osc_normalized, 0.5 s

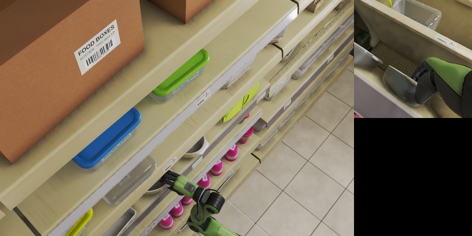R 528 -373 43, 75 -32 -58, 53 -23 82, 31, tips 15 23 124, 21 70 125, 4 69 125, -12 70 122. Camera 411 221 1579, 6 -51 -86, -99 -10 -1

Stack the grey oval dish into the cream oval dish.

[0.000, 0.000, 0.000, 0.000, 0.000, 0.000, 0.68, 0.001, 0.037, 0.000, 0.000, -0.046, 0.000, 0.000, -0.049, -0.001, 0.000, -0.017, 0.001]
